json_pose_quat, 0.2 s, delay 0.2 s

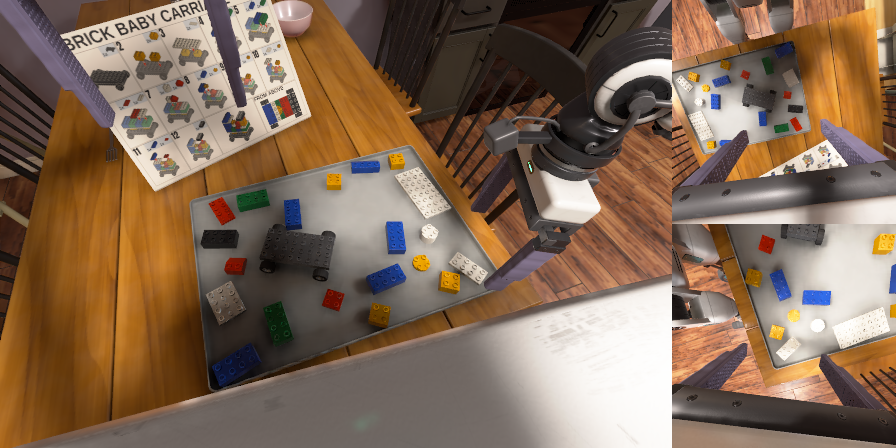R 308 -298 883, -2 8 -100, 93 -35 -4, 128. L 460 82 1087, 0 0 -100, 0 100 0, 128. Base. Head -14 57. Camera 138 -17 1290, 53 -13 -84, -24 -97 0
{"right": {"position": [0.308, -0.298, 0.883], "rotation": [0.036, -0.823, -0.567, -0.015], "gripper": 0.128}, "left": {"position": [0.460, 0.082, 1.087], "rotation": [0.000, -0.001, 1.000, 0.000], "gripper": 0.128}, "base": [0.000, 0.000, 0.000], "head": [-0.245, 0.994]}

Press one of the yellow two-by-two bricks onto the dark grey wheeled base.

{"right": {"position": [0.312, -0.276, 0.867], "rotation": [0.014, -0.850, -0.527, -0.001]}}
